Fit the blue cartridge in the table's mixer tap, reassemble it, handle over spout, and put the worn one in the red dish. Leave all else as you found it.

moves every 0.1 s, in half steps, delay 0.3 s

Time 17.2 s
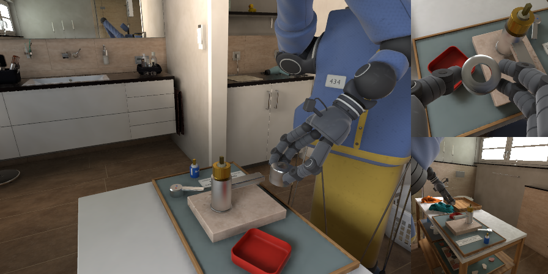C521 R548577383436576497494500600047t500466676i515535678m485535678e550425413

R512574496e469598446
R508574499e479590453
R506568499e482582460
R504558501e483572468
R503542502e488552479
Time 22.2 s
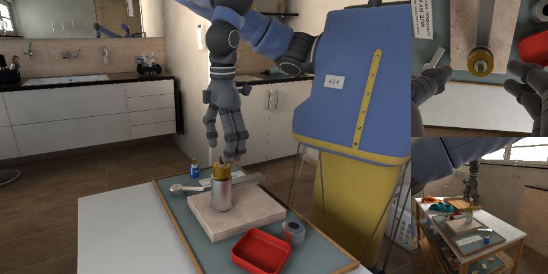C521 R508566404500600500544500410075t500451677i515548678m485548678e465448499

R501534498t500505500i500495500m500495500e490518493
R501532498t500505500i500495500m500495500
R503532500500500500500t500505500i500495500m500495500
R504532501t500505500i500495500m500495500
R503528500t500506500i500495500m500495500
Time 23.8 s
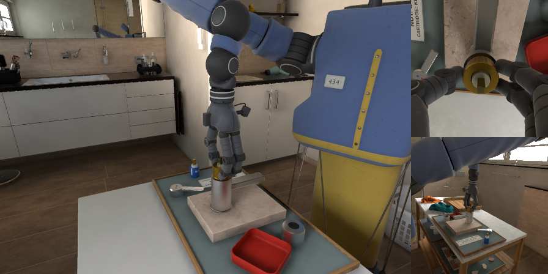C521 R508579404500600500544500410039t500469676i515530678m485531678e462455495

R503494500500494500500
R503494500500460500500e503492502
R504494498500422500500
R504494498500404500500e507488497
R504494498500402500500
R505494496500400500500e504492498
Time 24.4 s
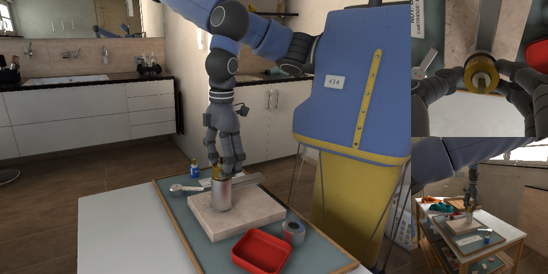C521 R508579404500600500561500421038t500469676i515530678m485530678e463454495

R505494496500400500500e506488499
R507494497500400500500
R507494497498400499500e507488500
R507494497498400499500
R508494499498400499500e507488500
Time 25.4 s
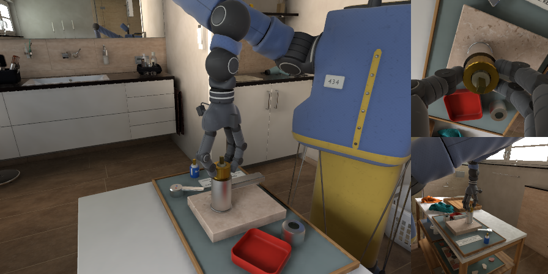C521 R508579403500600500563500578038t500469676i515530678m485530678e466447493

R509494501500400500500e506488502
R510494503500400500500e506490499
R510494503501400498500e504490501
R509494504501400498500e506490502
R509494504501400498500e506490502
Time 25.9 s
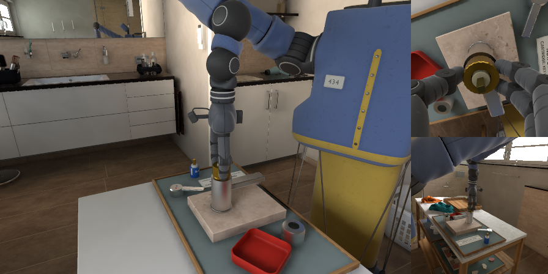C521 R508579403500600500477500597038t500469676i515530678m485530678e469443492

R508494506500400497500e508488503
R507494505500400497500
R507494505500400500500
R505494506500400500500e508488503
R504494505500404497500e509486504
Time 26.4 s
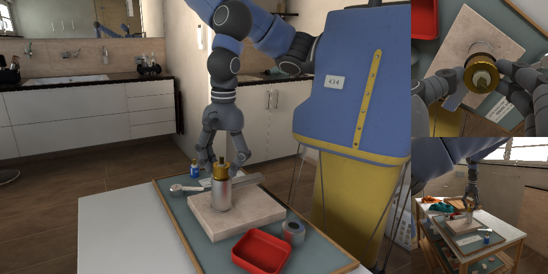C521 R509579403500600500409500542038t500470676i515530678m485530678e472439491

R505494503501434498500
R505494503500470500500
hold
hold
R505496503501502498500t500528489i500477492m500477492e488516506
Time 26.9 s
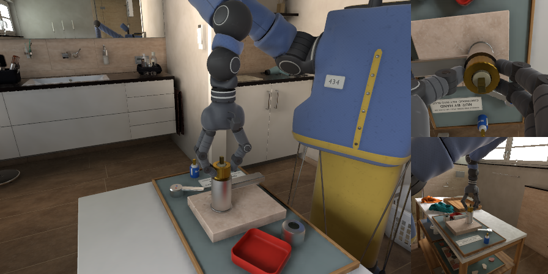C521 R509579404500600500405500469038t500470676i515530678m485531678e474435491

Rt500512496i500490497m500490497e481524509
Rt500499500i500501500m500501500
Rt500498500i500501500m500501500
Rt500497500i500502500m500502500
R503498502500508500500t500496500i500503500m500503500e489516505
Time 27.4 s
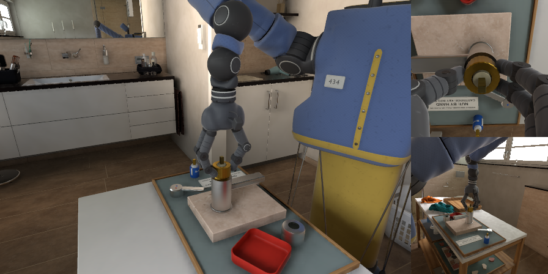C521 R509579404500600500405500468039t500470676i515531678m485532678e472438492

R503498500500540500500t500492500i500507499m500507499e478534507
R501498498502576501500i500507499
R501498498502594501500t500495500m500503499
R502498497500596500500i500501500e490516503
R502498497500596500500m500499500
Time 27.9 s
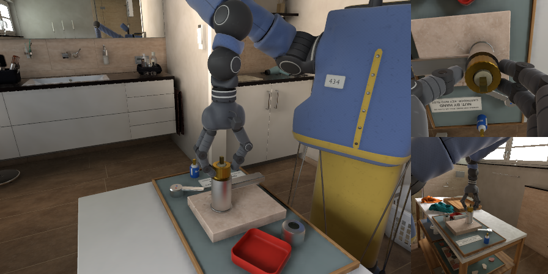C521 R509579404500600500401500487053t500463676i515538678m485538678e469442492

R502496497502598501500
R502498497502598501500i500499500e489518502
R500498497500600503500
R498496499500600503500e489518505
R500496500499602502500e490516507
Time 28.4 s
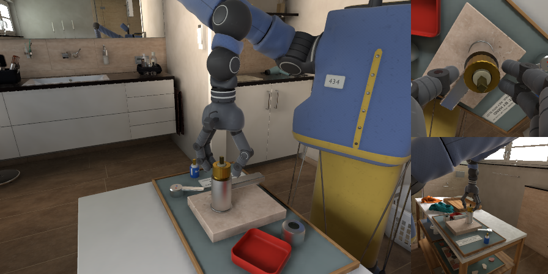C521 R509579403501600500427500569058t500459676i515540678m485539678e467446492

R500498500500602500500
R500498500500600500500e491516506
R500498500502598501500
R500496500502596501500
R502498501502596501500e489518505
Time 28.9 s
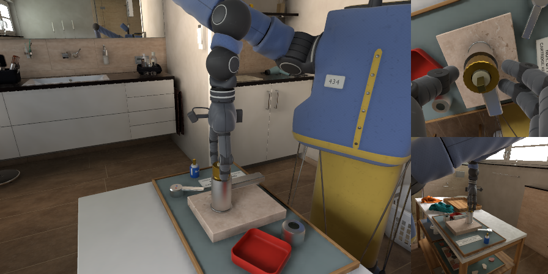C521 R508579403501600500511500599058t500459676i515540678m485539678e465450493

R500498503500596503500
R502498501500598503500e491514506
R502498501500598500500
R503496502500596500500e491516509
R502498504502594501500e494510505
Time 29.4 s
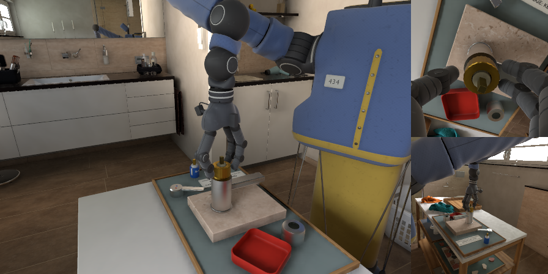C521 R507579403500600500579500562058t500459676i515540678m485539678e463452494

R503498502502594501500e502496501
R504498501500594500500
R506496502499596502500e497506505
R503498502502596501500
R503496502502596501500e493512503
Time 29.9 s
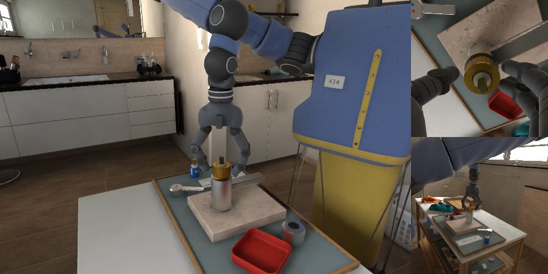C521 R507579404500600500596500470058t500459676i515540678m485539678e462454495

R504498501500596500500
R504496501499598502500e494514505
R504498501502578501500
R504496501500538500500
R503498500500510500500
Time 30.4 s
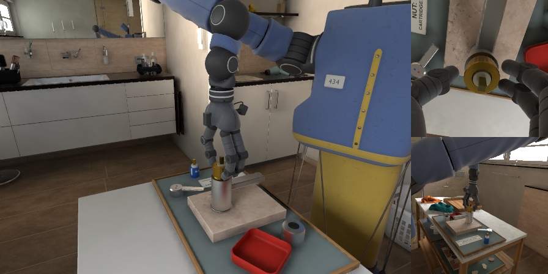C521 R508579404500600500538500408058t500459676i515540678m485539678e461457495

hold
hold
R504498501500498500500t500508500i500492500m500492500
Rt500511500i500489500m500489500
R503496500500498500500t500511500i500488500m500489500
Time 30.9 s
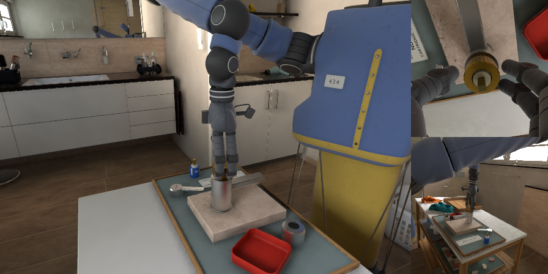C521 R508579404500600500512500401058t500459676i515540678m485539678e461457495

Rt500501500i500499500m500499500
Rt500510497i500493498m500492498
R502498501500494500500t500523491i500483494m500483494
R502498501500460500500t500530487i500476492m500476492e500498503
R501496498500424500500
R501496498500406500500t500531488i500474492m500474492e503490502
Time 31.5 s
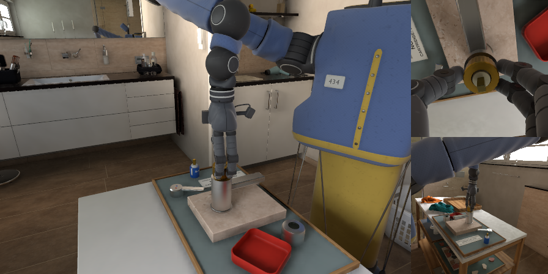C521 R508579404500600500514500401040t500469676i515532678m485532678e461458495

R501496498500404500500
R501494498500402500500e504490501
R503496500500402500500t500531487e504490501
R504496498498402499500
R504496498500402500500e504490501
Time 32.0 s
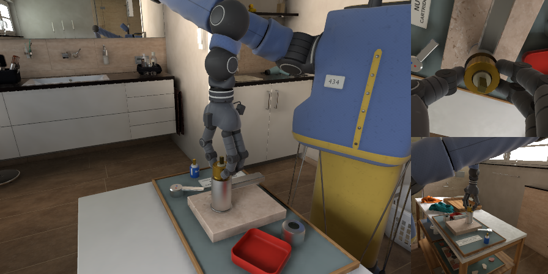C521 R508579404500600500575500434038t500471675i515531677m485531677e462455495

R503496500500402500500
R504496498500404500500e506486499
R504496498498404499500
R506496499498404499500e506488502
R504496501500402500500
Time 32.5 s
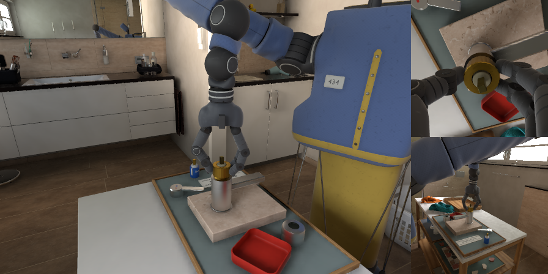C521 R507579403500600500598500518038t500471675i515531678m485531678e464451494

R506496499500402500500
R504496501500402500500e504490501
R506496502500402500500
R506496502500404500500e507488500
R506496502501404498500
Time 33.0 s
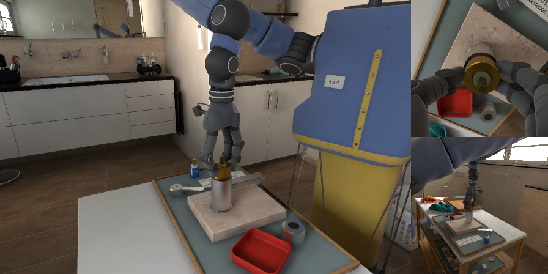C521 R508579403500600500549500587038t500471675i515531678m485531678e466448493

R506494502501404498500e506488502
R505496503500402500500
R505496503500402500500e506486502
R505494503501402498500
R503496502501402498500e506486502
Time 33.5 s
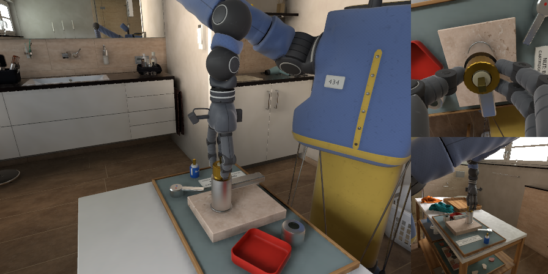C521 R508579403500600500463500593038t500470676i515531678m485531678e468444492

R502496504500404500500
R502494504498404499500
R502494504500404500500e505490503
R502496504500404500500e510484500
R503496502500420500500
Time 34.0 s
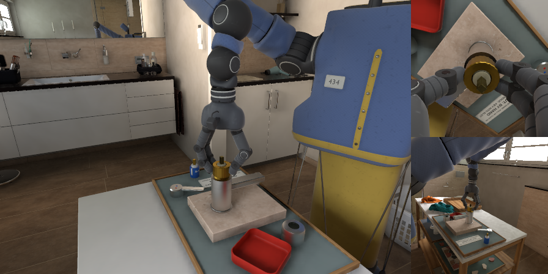C521 R509579403500600500404500530038t500470676i515531678m485531678e470441492

R502494501501458498500
R502496501501488498500
R502496501
R502496501500500500500
hold
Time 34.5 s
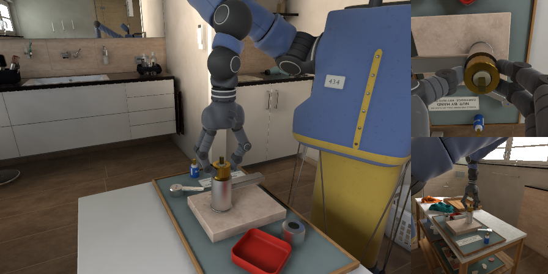C521 R509579404500600500405500468038t500470676i515531678m485531678e472438492

Rt500518494i500485496m500485496
Rt500502500i500498500m500498500e489514505
Rt500499500i500501500m500501500
Rt500498500i500503500m500503500e489516505
Rt500497500i500503500m500504500
Rt500493500i500507500m500507500
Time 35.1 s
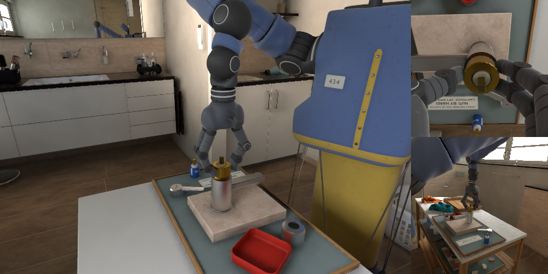C521 R509579404500600500405500467041t500468676i515532678m485532678e471439492

R503498500500518500500t500492500e488520504
R504498498502556501500t500494500i500504500
R504500498502584501500
R502498497500596503500
R501498498499596502500
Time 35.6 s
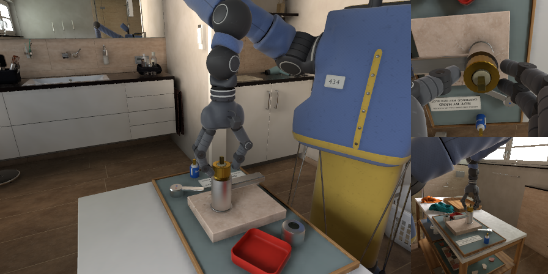C521 R509579404500600500401501485056t500460676i515539678m485539678e469443493

R501496498499598502500e488518506
R501496498500598500500
R502496497502596501500e492514501
R501498498502596501500
R501498498502598501500e490516503
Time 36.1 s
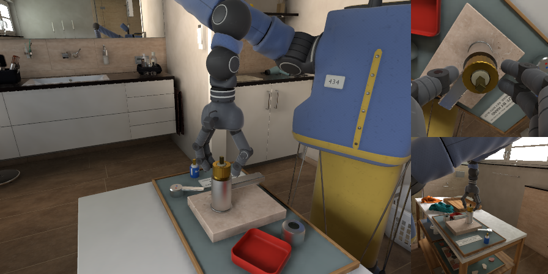C521 R508578403500600500425500567057t500459676i515539678m485539678e466447493

R500498500499598502500
R502498501499596502500e491514506
R502498501502596501500
R500498500502598501500
R500498500500598500500e491518509
